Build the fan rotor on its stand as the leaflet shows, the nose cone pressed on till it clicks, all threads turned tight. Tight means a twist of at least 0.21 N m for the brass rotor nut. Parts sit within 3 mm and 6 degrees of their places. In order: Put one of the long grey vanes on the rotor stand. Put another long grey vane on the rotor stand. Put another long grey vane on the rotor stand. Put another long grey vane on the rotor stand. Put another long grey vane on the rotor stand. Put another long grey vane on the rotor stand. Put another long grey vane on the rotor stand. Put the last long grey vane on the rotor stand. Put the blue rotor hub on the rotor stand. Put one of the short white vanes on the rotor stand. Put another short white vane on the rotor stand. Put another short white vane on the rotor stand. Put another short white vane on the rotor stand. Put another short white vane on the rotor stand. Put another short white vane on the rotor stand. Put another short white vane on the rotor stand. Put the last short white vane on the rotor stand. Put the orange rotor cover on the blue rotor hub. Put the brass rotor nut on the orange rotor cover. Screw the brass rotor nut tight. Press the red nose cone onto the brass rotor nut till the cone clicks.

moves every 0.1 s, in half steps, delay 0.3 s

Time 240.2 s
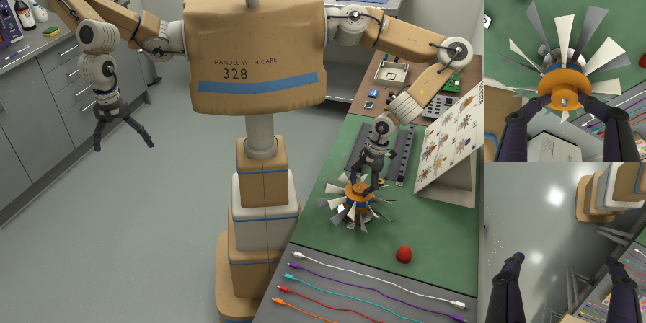C539 R409660469500600500600500503126t500426646i500574647e381567511 L581728485476597490539500408036t500526646i500473646e640634515

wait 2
Lt500488496i500519494
Lt500496499i500507499
Lt500501500i500499500
Lt500503500i500497500
Lt500505500i500495500
Lt500506500i500494500
Lt500506500i500494500
Li500495500
L499498502t500501500i500496500
L499494502
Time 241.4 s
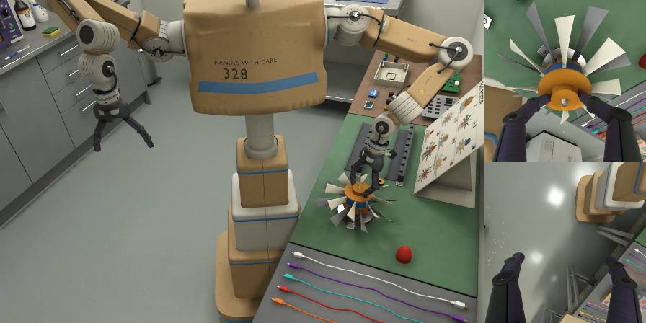C539 R409660469500600500600500503126t500426646i500574647e381567511 L581728485476597490539500408046t500532646i500469646e640633515

L499488502t500497500i500505500
L503480506499496497500t500490499i500516498
L511476513499490497500t500490498i500517497
L524472527503480495500t500499500i500501500
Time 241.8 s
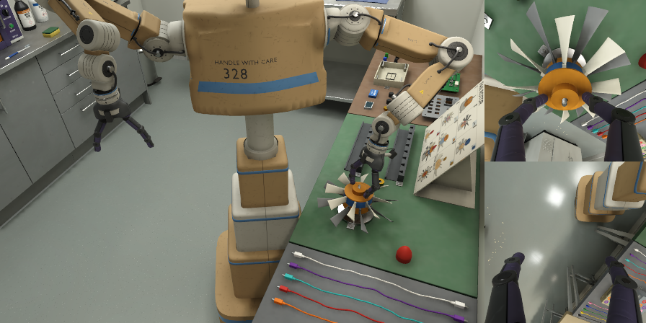C539 R409660469500600500600500503126t500426646i500574647e381567511 L581727485476597491539500408054t500535646i500464646e640633515

L536474541505468491500i500494502
L551482556506458490500
L565494569510448487500t500502501
L566516574511442488500
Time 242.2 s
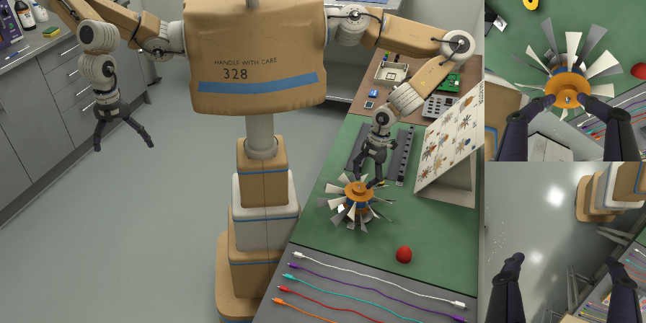C539 R409660469500600500600500503126t500426646i500574647e381567511 L586722490482598489552500415039t500529645i500474646e643629519

L563538575513442489500
L556556568514448492500
L547568559511456493500
L534570545507468495500
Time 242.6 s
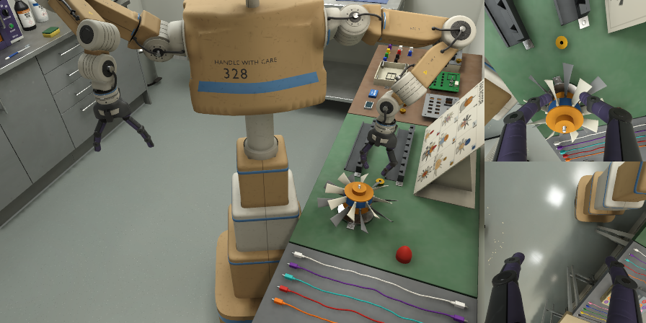C539 R409660469500600500600500503126t500426646i500574647e380567511 L598724503493599491579500439044t500531646i500470647e645624528

L523570536506476497500
L512554523504486498500
L507538513501492498500
L503522506
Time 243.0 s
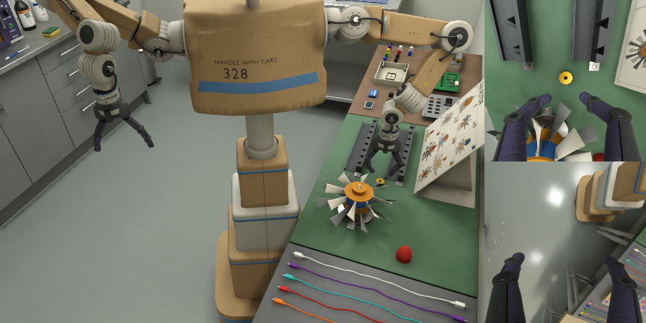C539 R409660469500600500600500503126t500426646i500574647e381567511 L608741516500600499594500467044t500531646i500470647e644628530

L501512503
hold
hold
L499498502500500500500
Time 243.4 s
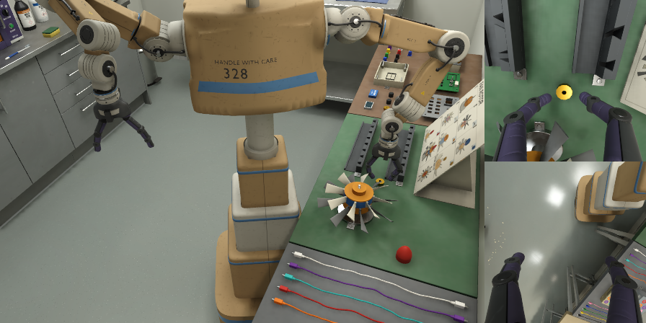C539 R409660469500600500600500503126t500426646i500574647e381567511 L609747517500600499596500470044t500531646i500470647e644632529

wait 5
L499502502
L499506502
L498514503
L498518503
L498514503
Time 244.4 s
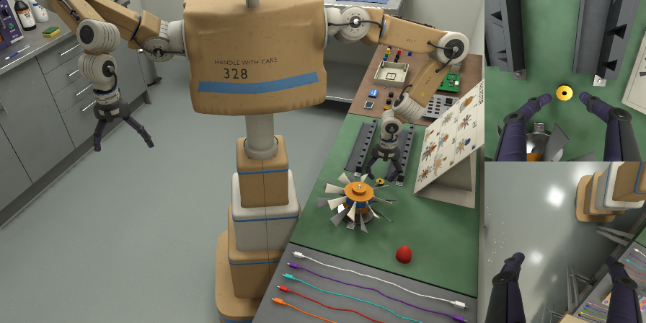C539 R409660469500600500600500503126t500426646i500574647e381567511 L609748517500600499596500470044t500531646i500470647e643633529

L499510502t500495500i500505500
hold
L499500502t500495500i500505500
Lt500495500i500505500
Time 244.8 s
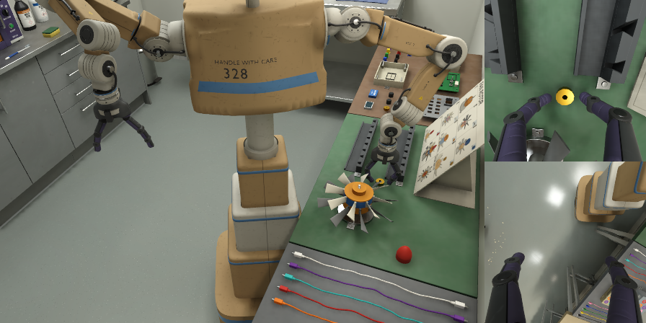C539 R409660469500600500600500503126t500426646i500574647e381567511 L609752517500600500595500470044t500531646i500470647e642636528

Lt500495500i500505500
Lt500495500i500505500
Lt500495500i500505500
Lt500498499i500504499
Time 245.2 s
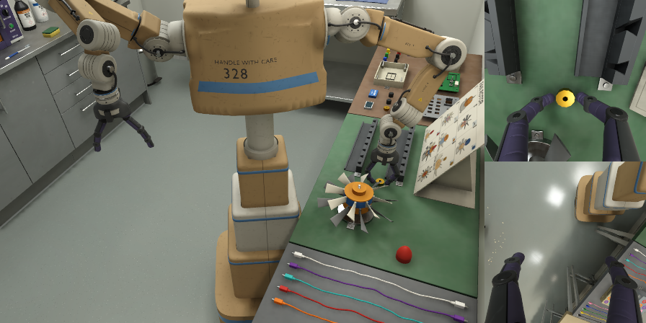C539 R409660469500600500600500503126t500426646i500574647e381567511 L609752517500600500595500470032t500525646i500476647e642636528

Lt500493497i500512496
Lt500488495i500519492
Lt500486494i500521491
L499494502t500486495i500521492
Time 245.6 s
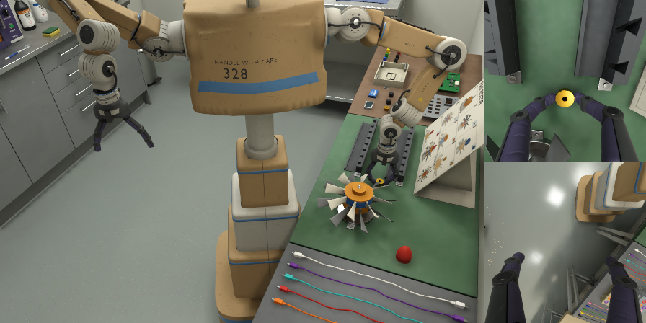C539 R409660469500600500600500503126t500426646i500574647e381567511 L609752517500600500595500470026t500521646i500479647e642636528

L499488502
L499478502
L499466502500498500500
L499452497500492500500
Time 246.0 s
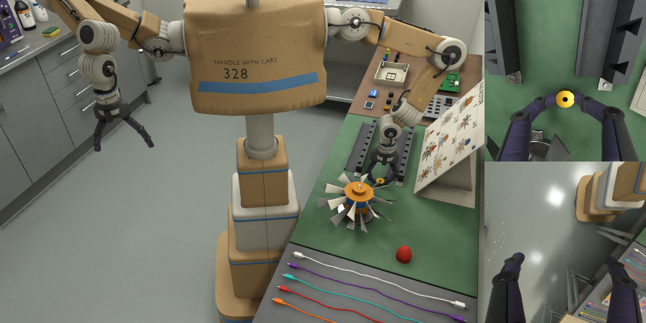C539 R409660469500600500600500503126t500426646i500574647e381567511 L609752517500600500595500470023t500520645i500481646e642636528

L494436490502486501500
L492422482502474501500
L488412473500462500500
L483410461500446500500
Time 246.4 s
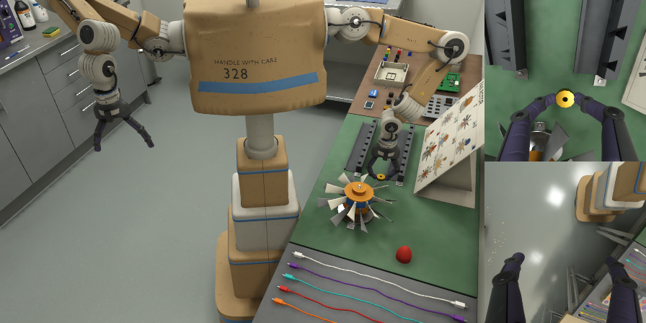C539 R409660469500600500600500503126t500426646i500574647e381567511 L608744517500600500597500474023t500520645i500481646e644629530

L479414451500432500500
L473426446500420500500
L465442444503412499500e489516434
L456462443503408499500
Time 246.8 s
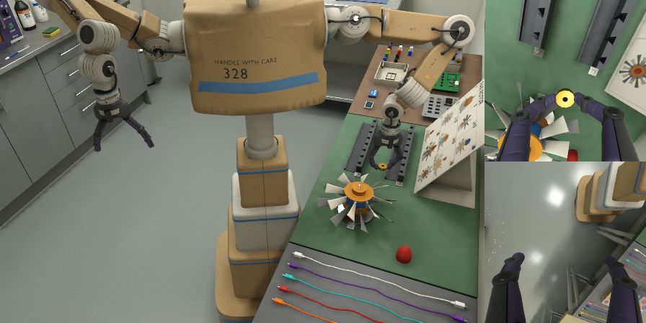C539 R409660469500600500600500503126t500426646i500574647e381567511 L606728511500600500600500500023t500520645i500481646e645623531

L449476444501402498500e473524406
L442492451500404500500e463514403
L443500454500410500500e457496402
L452504463500422500500e459484415
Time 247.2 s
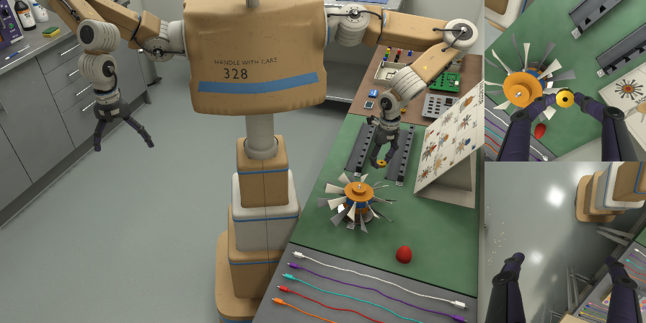C539 R409660469500600500600500503126t500426646i500574647e381567511 L599715499500600500580500559023t500520645i500481646e643625519

L461506471500436500500e463488435
L473510478500454500500e475496458
L485510487499472502500e483506481
L491508495499486502500
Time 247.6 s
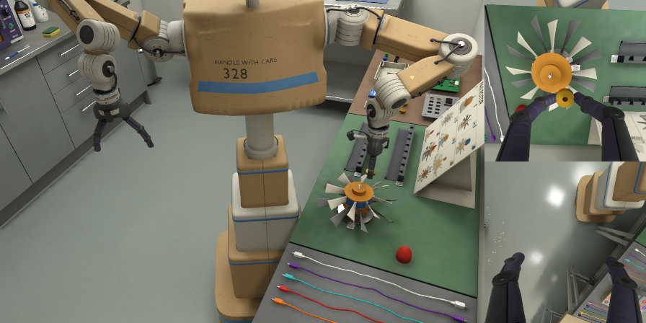C539 R409660469500600500600500503126t500426646i500574647e381567511 L588715488500600500528500596023t500520645i500481646e635626500

L497504501
hold
hold
L502498501
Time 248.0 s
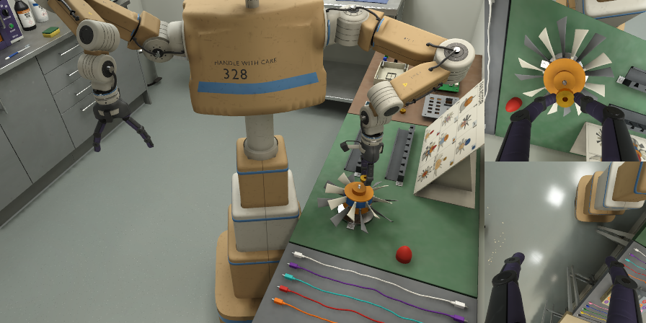C539 R409660469500600500600500503126t500426646i500574647e380567511 L584717485500600500504500600023t500520645i500481646e631626494

hold
hold
hold
hold
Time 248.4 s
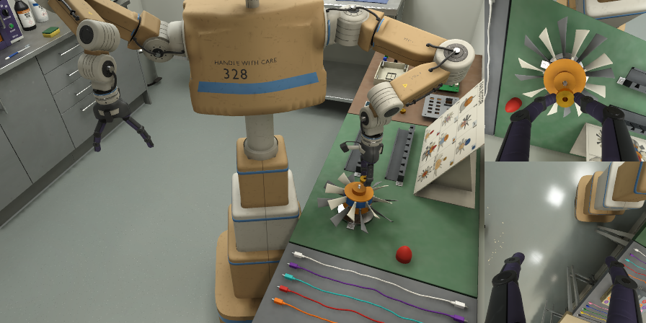C539 R409660469500600500600500503126t500426646i500574647e380567511 L584718484500600500504500600023t500520645i500481646e631626494

hold
L496498502
L494502503
L491504504
L491502504
L489502503
